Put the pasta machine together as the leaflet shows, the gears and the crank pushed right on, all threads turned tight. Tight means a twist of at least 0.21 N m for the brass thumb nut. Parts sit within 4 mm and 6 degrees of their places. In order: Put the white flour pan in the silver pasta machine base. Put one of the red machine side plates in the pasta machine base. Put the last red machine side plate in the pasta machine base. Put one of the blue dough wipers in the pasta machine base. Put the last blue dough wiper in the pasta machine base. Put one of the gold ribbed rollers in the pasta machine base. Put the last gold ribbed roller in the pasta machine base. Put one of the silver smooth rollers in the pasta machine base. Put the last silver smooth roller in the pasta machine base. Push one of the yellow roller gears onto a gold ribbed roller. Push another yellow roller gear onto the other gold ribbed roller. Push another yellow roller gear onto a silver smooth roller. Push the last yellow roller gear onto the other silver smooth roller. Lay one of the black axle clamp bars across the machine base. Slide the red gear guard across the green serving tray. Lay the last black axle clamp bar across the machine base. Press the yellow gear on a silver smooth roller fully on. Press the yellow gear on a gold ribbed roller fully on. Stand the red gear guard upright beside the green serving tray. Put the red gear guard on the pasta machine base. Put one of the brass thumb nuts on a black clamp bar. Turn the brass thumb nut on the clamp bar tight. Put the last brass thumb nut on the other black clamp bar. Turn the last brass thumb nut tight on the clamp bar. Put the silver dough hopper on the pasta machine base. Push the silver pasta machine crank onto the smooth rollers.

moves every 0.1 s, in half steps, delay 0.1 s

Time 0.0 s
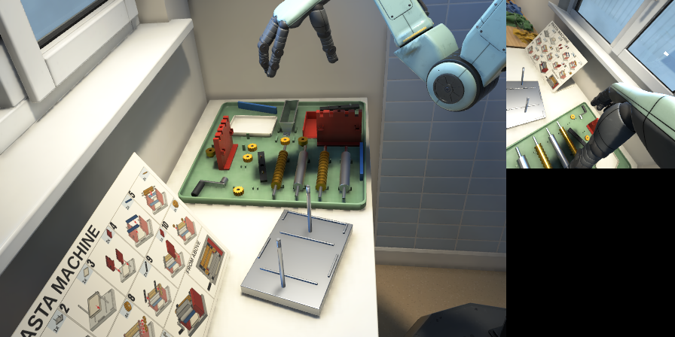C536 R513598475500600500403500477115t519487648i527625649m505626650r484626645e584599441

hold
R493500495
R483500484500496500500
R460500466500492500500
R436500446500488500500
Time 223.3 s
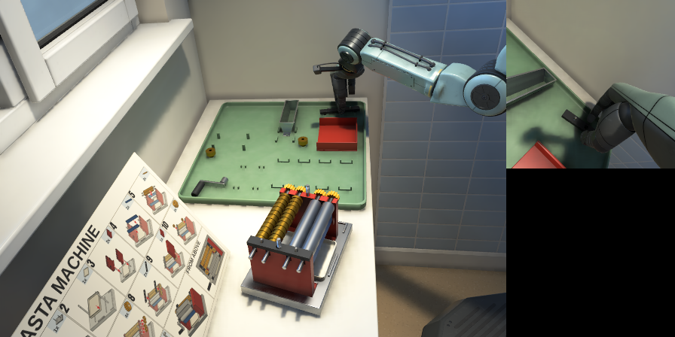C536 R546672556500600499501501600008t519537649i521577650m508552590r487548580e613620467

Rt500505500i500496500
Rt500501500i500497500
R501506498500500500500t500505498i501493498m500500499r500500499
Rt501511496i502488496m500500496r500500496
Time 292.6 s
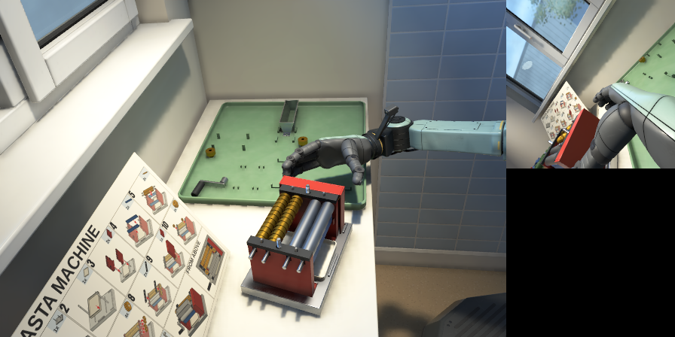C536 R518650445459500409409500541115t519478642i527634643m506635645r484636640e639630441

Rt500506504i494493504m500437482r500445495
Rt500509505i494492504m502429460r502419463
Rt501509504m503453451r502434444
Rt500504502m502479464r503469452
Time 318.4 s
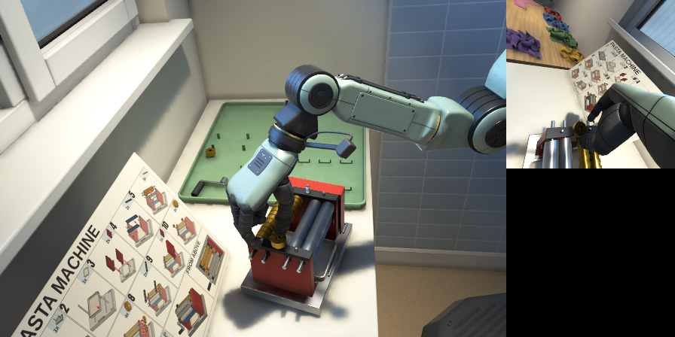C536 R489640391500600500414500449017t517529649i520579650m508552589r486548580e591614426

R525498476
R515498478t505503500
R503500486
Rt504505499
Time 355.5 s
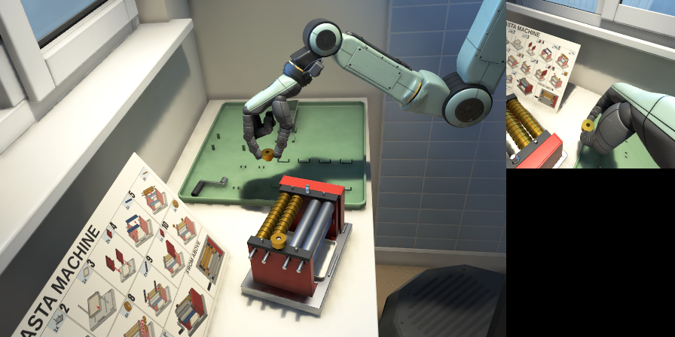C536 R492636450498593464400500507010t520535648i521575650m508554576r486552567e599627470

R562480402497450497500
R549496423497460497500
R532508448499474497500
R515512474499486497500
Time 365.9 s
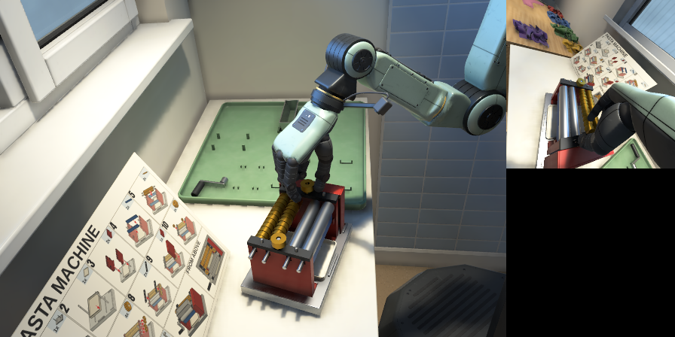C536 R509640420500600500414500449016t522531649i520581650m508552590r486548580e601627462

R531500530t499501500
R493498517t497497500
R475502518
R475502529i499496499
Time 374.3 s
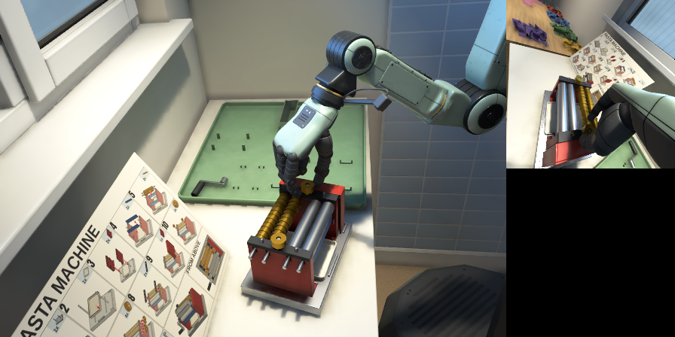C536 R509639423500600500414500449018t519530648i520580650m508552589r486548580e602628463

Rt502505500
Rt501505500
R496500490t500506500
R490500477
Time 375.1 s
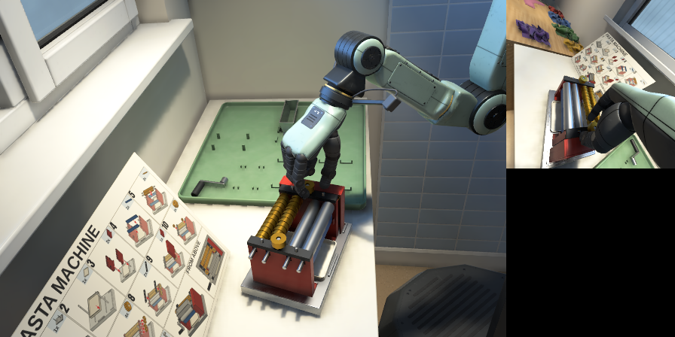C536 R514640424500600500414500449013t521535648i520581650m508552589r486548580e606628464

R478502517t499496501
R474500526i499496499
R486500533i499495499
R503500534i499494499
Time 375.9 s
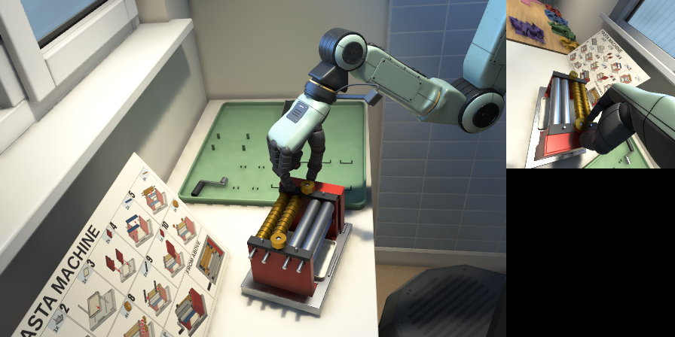C536 R505639428500600500414500449016t519531649i520579650m508552589r486548580e601627464

R524500484
R527500476t504503499i500502500
R513498469t506503499
R497500466t505504499
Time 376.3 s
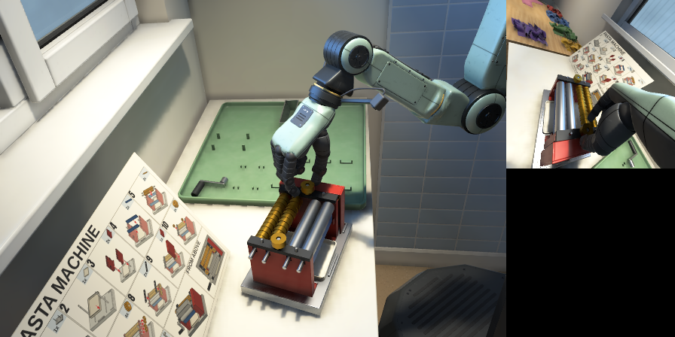C536 R508639424500600500414500449019t518528649i520580650m508552589r486548580e602627463

R513502488t504507499
R548500526
R542498535t500504500
R504498521t498499500
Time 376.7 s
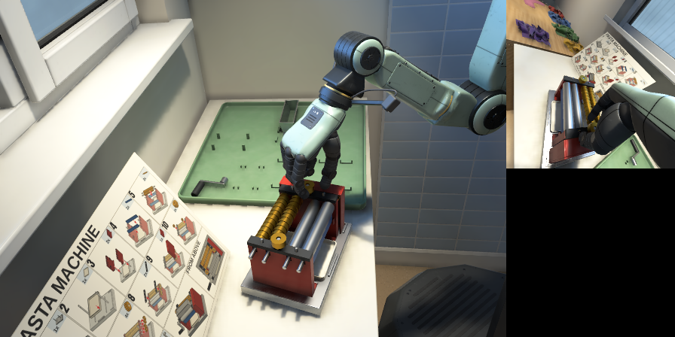C536 R514640424500600500414500449015t522533648i520581650m508552589r486548580e606628464

R479502515
R472502525i499495499
R486500535
R504498538i499495499
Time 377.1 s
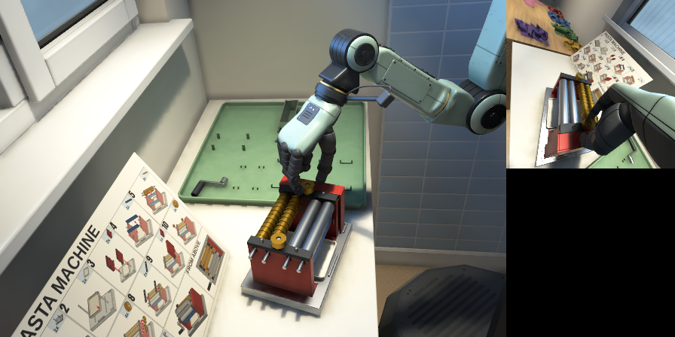C536 R510640428500600500414500449017t520532648i520584650m508552589r486548580e605628464

R487498510i499494499
R452500474i500493499
R457502467i500497499
R497502481i500501500
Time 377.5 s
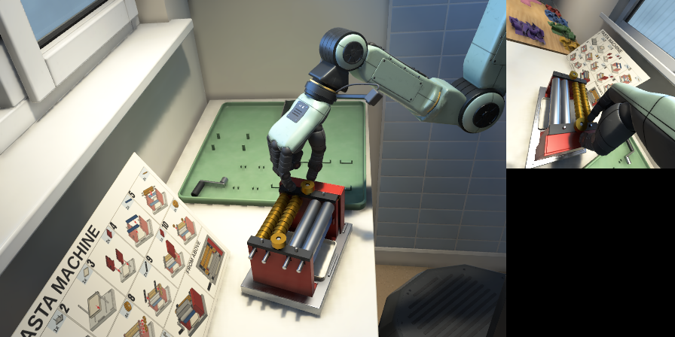C536 R505639428500600500414500449016t520531648i520579650m508552589r486548580e601627464

R523498486t501503500
R527498476t503504500
R513500469t504504500i500501500
R497502466t504505500
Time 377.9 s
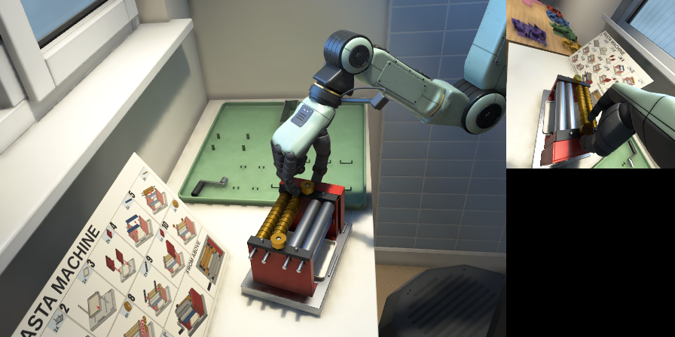C536 R508639424500600500414500449019t518528649i520580650m508552589r486548580e602627463

R497502492t502506500
R507500531
R513500538t498506499
R506500522t495503499
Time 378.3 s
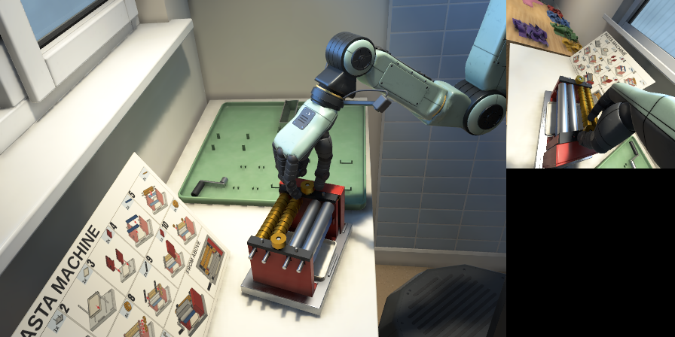C536 R509640424500600500414500449015t524532649i521581650m508552589r486548580e603628463

Rt498500499
Rt499497500
hold
hold
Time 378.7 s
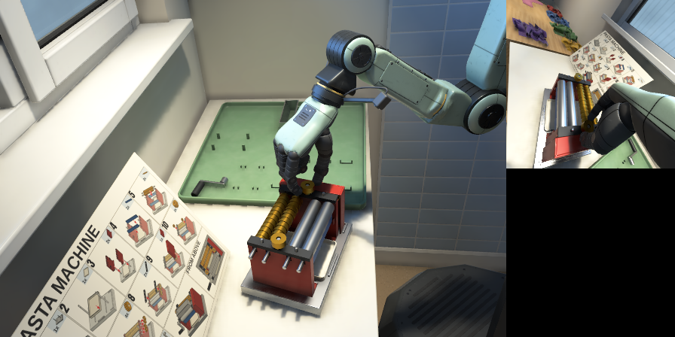C536 R509640426500600500414500449015t520533648i521581650m508552589r486548580e604628464

hold
hold
R500500500500494500500
R500500500500488500500
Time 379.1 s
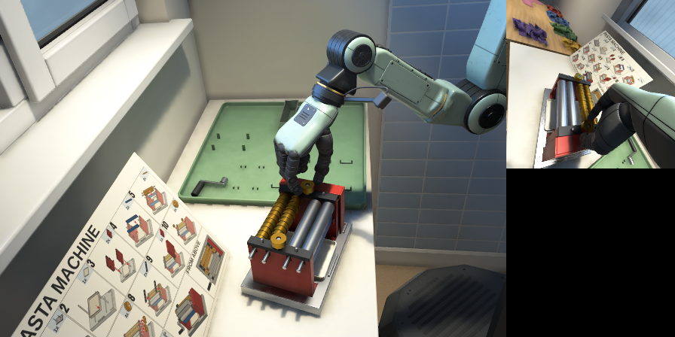C536 R509640426500600500414500449016t520532648i521581650m508552589r486548580e604628464

R500500500500480500500
R500502500500470500500
R500502500500462500500
R500502500500458500500
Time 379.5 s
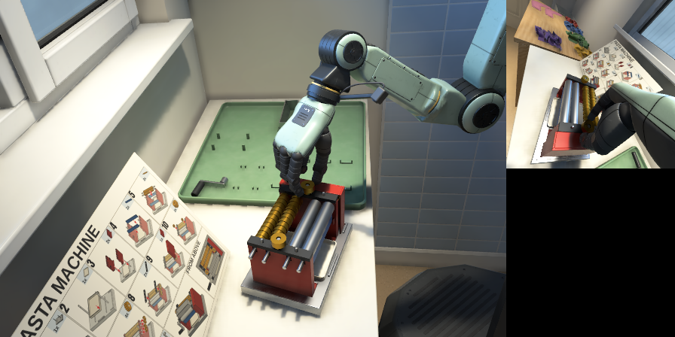C536 R509640426500600500425500433016t520532648i521581650m508552589r486548580e601627464

R499502502500460500500
R500500500500466500500t500501500
R500500500500476500500t500505500i500497500
R500502500498486499500
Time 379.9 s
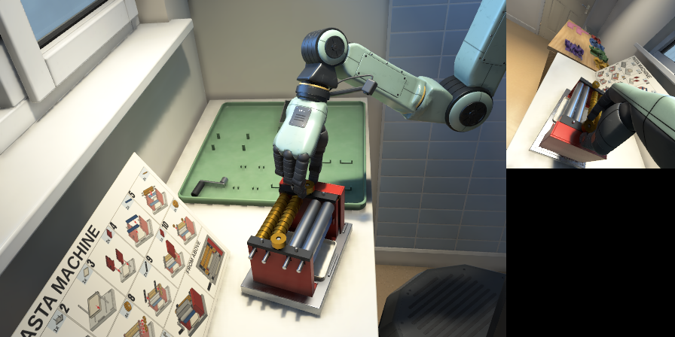C536 R509640426499600500447500415015t520532649i521581650m508552589r486548580e596626465

Rt500504500i500497500
Rt500499500i500497500
Ri500496500
R500500500t500505499i500496499
Rt501514497i502489497m500500497r500500497
Rt502522493i503481493m500500496r500500496
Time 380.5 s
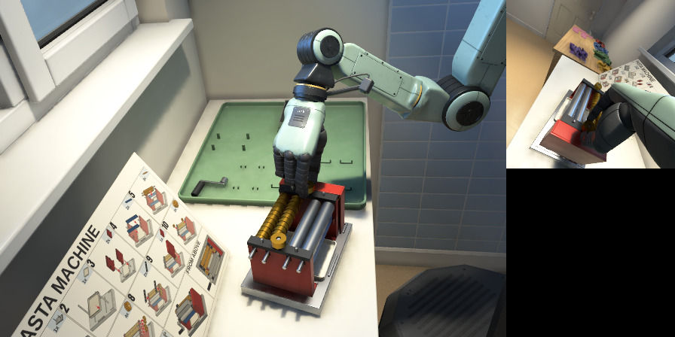C536 R509640426500600499450499413011t520534649i521577650m508552589r486548580e594626465

Rt502522493i503480493
Rt502522493i503479493m500500496r500500497
R500498500500502500500m500500496r500500497
R500498500501516498500m500500496r500500497
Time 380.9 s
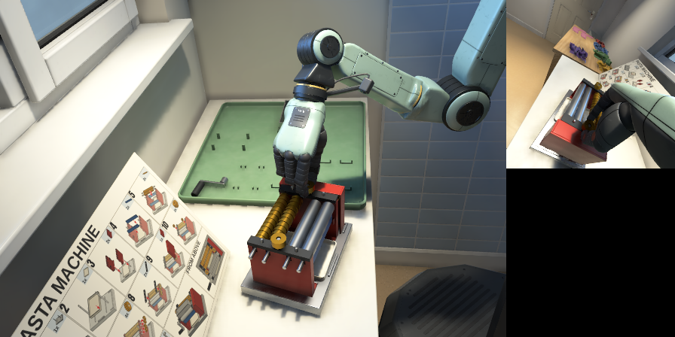C536 R509641426500600499450499413008t519537648i521576649m508553585r487548575e594626465

R500500500503532499500m500500496r500501497
R500498500502540501500m500500496r500501497
R500498500499542502500
R499500502499540502500t505522493m500500497r500501497
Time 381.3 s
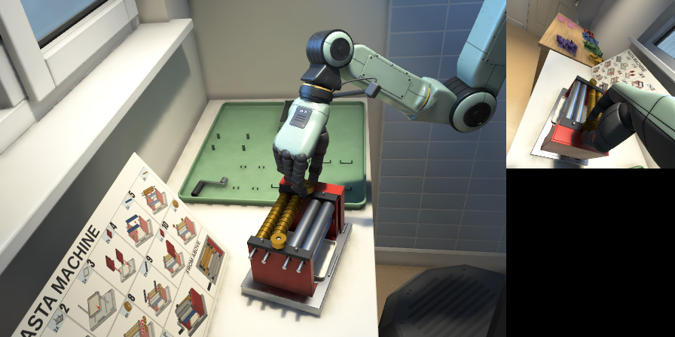C536 R509640426500600500434501425008t518537648i521576649m508553580r486549571e598627464

R499498502500536500500
R499500502500524500500t506522493m500501498r500501498
hold
Ri503480493m500501499r500502499
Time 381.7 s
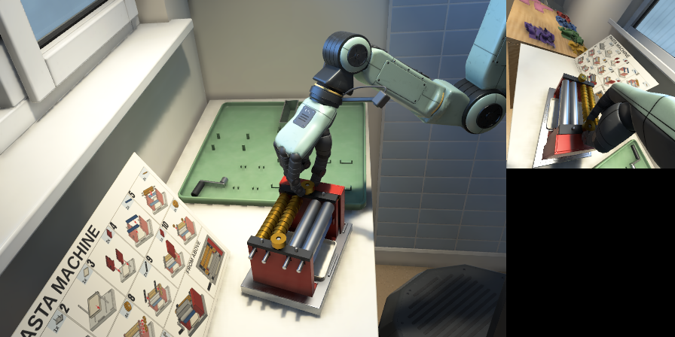C536 R509641426500600500417500444008t517537648i521576649m508553577r486550569e603628464

hold
hold
R499498502502518501500
R499498502500536500500
R499500502500540500500t507522493
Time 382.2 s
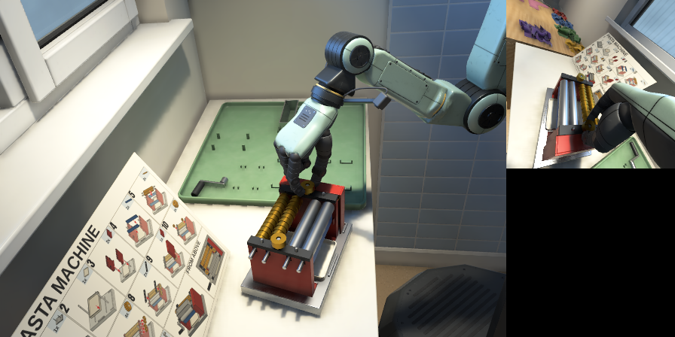C536 R509641426500600500414500449009t517537648i521576649m508554576r486552568e604628464

R498500504500540500500
R498500504502540501500
R498500504502538501500
R499498502500524500500t509523493i503481494
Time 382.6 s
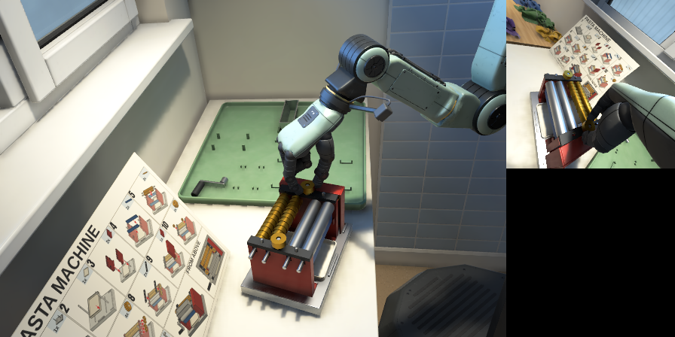C536 R509641426500600500402499480009t516537648i521576649m508554576r486552568e607628462

R498500504501510498500
hold
hold
Rt512524493
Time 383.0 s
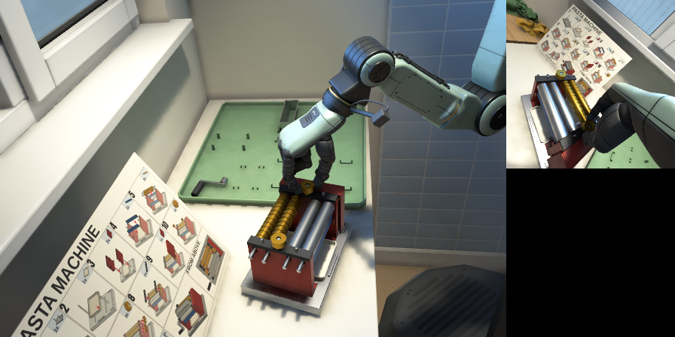C536 R509641426500600500401500487009t516536648i522576650m508554576r486552568e606628462

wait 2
R500500504500518500500
R500500504500534500500
R499500502502540501500
R499500502503538499500t512524492
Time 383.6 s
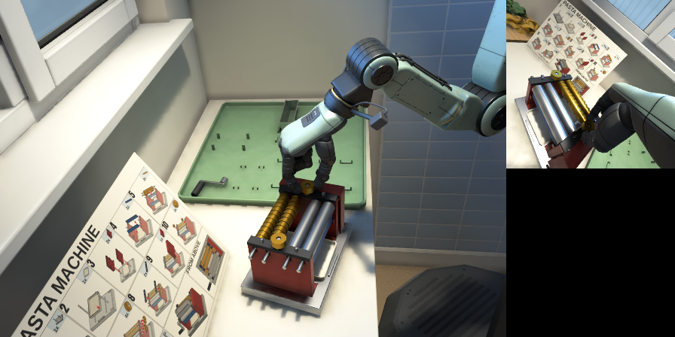C536 R509640426500600499400500499010t517536649i522576650m508554576r486552568e606628461

R500500504501524498500
R500500504500510500500
R499500497500504500500
R498500495
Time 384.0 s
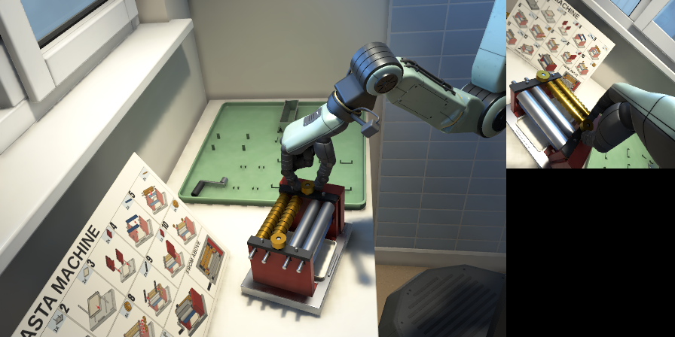C536 R509640427500600500401500517009t519536649i521575650m508554576r486552568e606628460

hold
hold
hold
R500500500
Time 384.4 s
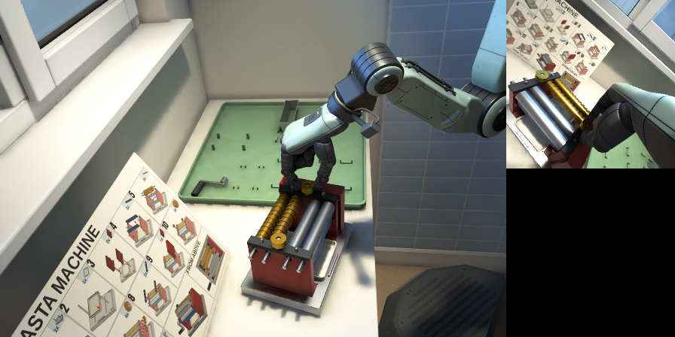C536 R509640427500600500402500518009t519536649i521575650m508554576r486552568e605628459

hold
hold
hold
R500500500
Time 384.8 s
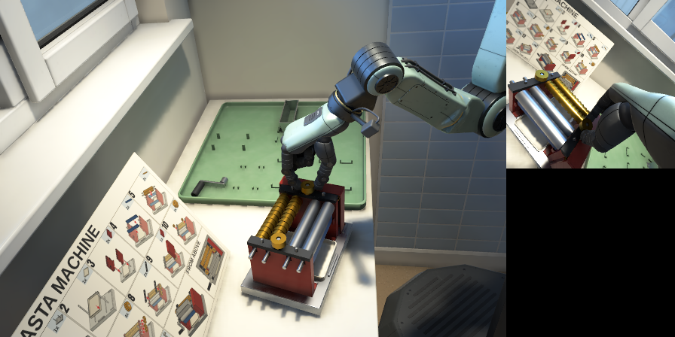C536 R510640427500600500402500518009t520537649i521575650m508554576r486552568e606628460

hold
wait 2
R500500500
hold
hold
